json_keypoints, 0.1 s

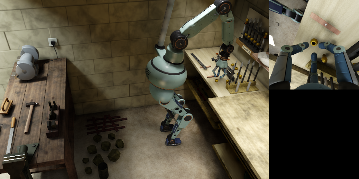R 323 -74 760, -12 -7 -99, 99 -1 -12, 32, tips 0 -25 146, 20 11 146, -20 12 146. Base. Camera -709 -1612 1963, 16 77 -62, 98 -20 0
{"arm": {"points": [337.1, -65.9, 878.5, 297.0, -73.9, 762.8, 348.3, -74.5, 756.6], "thumb": [0.0, -25.5, 146.0], "index": [20.0, 11.5, 145.8], "middle": [-19.8, 11.7, 145.7]}, "base": [0.0, 0.0, 0.000]}

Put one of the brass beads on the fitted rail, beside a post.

{"arm": {"points": [335.9, -66.7, 870.5, 292.8, -74.6, 755.1, 350.2, -75.3, 748.2], "thumb": [0.0, -27.2, 146.7], "index": [23.6, 13.5, 146.9], "middle": [-23.4, 13.7, 146.8]}}
